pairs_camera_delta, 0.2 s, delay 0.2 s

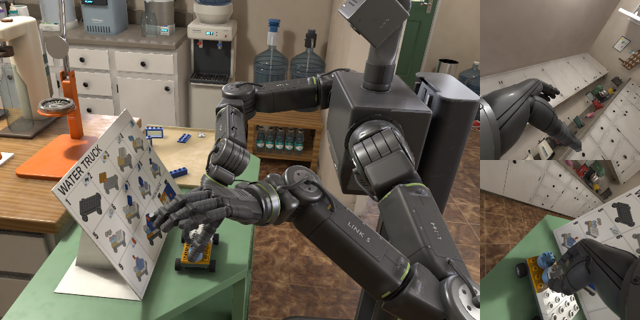R -98 178 967, -2 87 49, -83 26 -49, 16, tips 13 19 104, 13 60 105, 6 37 57, -8 35 52, -18 33 47. L -83 103 549, -71 66 -24, 36 63 68, 81, tips 13 10 103, 18 -89 104, 3 -90 105, -11 -90 102, -24 -88 86. Base. Camera 690, 4 -88 -47

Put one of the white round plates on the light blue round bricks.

R: position x=+0 y=+0 z=+0 grip=+4 thumb thumb_x=+0 thumb_y=-3 thumb_z=+0 index index_x=+0 index_y=+4 index_z=+0 middle middle_x=+0 middle_y=+0 middle_z=+0 ring ring_x=+0 ring_y=+0 ring_z=+0 little little_x=+0 little_y=+0 little_z=+0 | L: position x=+0 y=+0 z=+0 thumb thumb_x=+0 thumb_y=+0 thumb_z=+0 index index_x=+0 index_y=+0 index_z=+0 middle middle_x=+0 middle_y=+0 middle_z=+0 ring ring_x=+0 ring_y=+0 ring_z=+0 | base forward=+0 left=+0 turn_left=+0.0
